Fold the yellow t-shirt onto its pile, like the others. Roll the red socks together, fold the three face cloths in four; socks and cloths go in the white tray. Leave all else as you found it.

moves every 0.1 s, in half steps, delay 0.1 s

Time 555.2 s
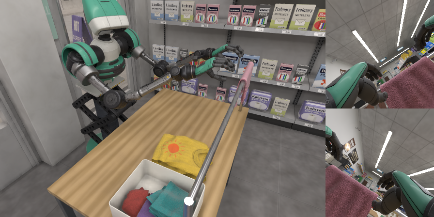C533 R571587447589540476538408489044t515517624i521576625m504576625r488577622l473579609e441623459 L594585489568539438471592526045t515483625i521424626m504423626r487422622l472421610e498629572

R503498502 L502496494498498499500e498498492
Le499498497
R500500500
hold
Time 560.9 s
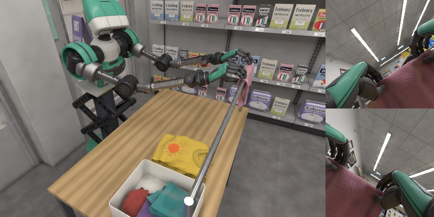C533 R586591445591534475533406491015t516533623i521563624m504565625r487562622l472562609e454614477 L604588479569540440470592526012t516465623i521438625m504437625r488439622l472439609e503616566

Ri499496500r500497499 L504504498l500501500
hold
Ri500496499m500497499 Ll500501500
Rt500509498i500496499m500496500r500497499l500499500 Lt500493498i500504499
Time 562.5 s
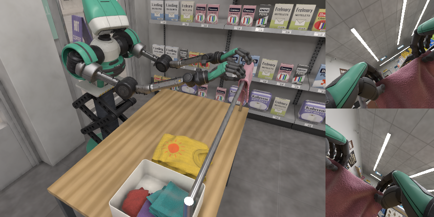C533 R585590445591534475533406491009t516535624i521557624m504561625r487558622l473558609e453616476 L604587479569540440469591527007t516463623i521441625m504440624r487442622l472442609e502617566

R496500502m500497499l500499500 L497498501
R496498502 L496498502l500501500
Rm500497499 Lm500502499r500502500
R497498501 L497498501t500494498
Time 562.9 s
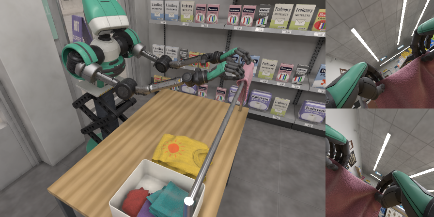C533 R584590445591534475533406491005t516538623i521557624m504559625r487556622l473557609e453617475 L603587480569540440470591527005t516462623i521441625m504441625r487444622l472442609e502618566

L497498501i499504499
R496498502t500507498l500499500 L496498502
Re494502484 L496498502
R496500502i499496499 L496498502
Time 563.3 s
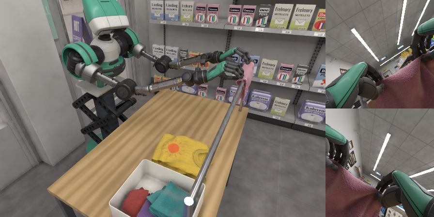C533 R583590446591534475533406491004t516539623i521557624m504559624r487555621l473557609e452618474 L603586480569540440470592526004t516461622i521442625m504442624r487445622l472443609e502619566

R496498502t500507498r500499500 Li500504499
R496498502m500498500 L497498501l500501500
R496498502 L496496502
R496498502r500499500l500499500 Lt500494499
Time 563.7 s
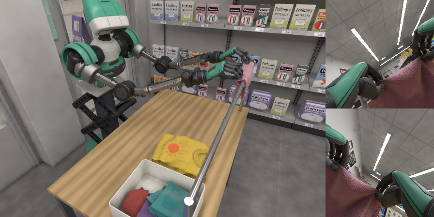C533 R583590446591534475533406491004t516539623i520557625m504558625r487554621l473556609e451618472 L602586480569540440469591527004t516461622i521442625m504442624r487445622l472443609e501619566

R496498502t501508497m500497499 L496496502
R496498502i500495499 L496498502r500501500
R494498501 L496498502t500493498i500505499m500503500
Re491498480 L496498502r500502500l500501500
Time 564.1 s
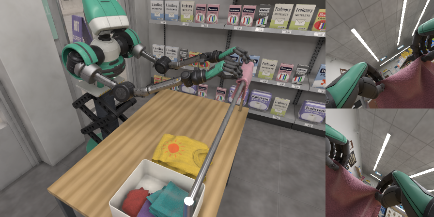C533 R582590446591534475533406491003t516539623i521557625m504558625r487554621l473555609e450619471 L602586481569540440470591527004t516460623i521441625m504441625r487445622l472444609e501620566

R496498502r500499500 L494496501i500506498
Lt500492498i500506498m501504499r501502500l500502500
R498498503 L497498501
Lt500492497
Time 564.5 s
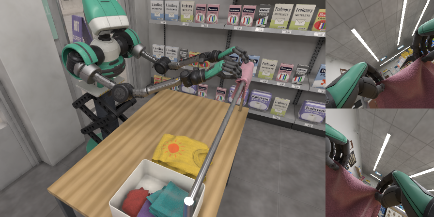C533 R582589447591534475533406491003t516539623i521557625m504558625r487553621l473555609e449619468 L601586481569540440470592526003t516461623i521442625m504442625r487447622l472445609e501621566

L499500502t500491497i499507498r500501499
Lm500504498l501501500
hold
Lr500501500
hold
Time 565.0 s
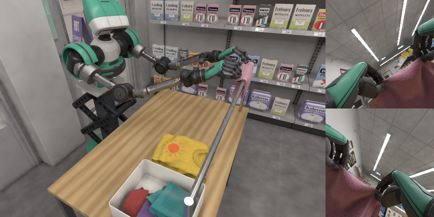C533 R582589447591534475533406491003t516539623i521557625m504558625r487553621l473555609e449619468 L601586481569540440470591527003t516461624i521442626m504443625r488448621l473446609e501621566

hold
hold
hold
hold
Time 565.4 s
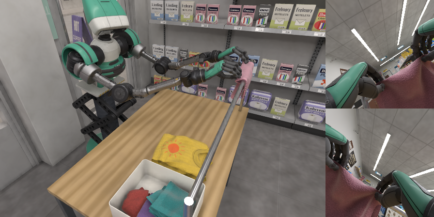C533 R582589447591534475533406491003t516539623i521557625m504558625r487553621l473555609e449619468 L601586481569540440470591527003t516461624i521442626m504443625r488448622l473447609e501621566

hold
hold
hold
hold
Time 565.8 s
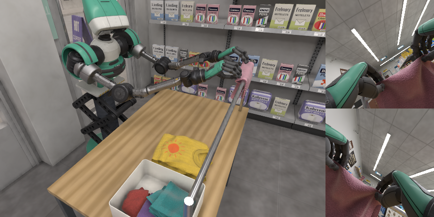C533 R582589447591534475533406491003t516539623i521557625m504558625r487553621l473555609e449619468 L601586481569540440470591527003t516461624i521442626m504443625r488449622l473447609e501621566

hold
R497498501 L497498501
R493496503 L496498502
R491496503499500502500 L490496505
